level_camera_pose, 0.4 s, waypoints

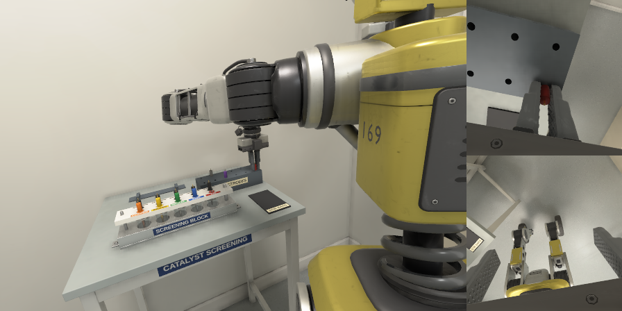R 434 -23 638, 0 100 0, 99 0 -17, 110. L 56 275 783, 0 100 0, 92 0 38, 11. Base. Camera 346, -3 27 96, 99 11 0
R609494409500600500599500483110 L514569446500600500592500538011 B500500500

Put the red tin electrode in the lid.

L514561446500600500592500538008
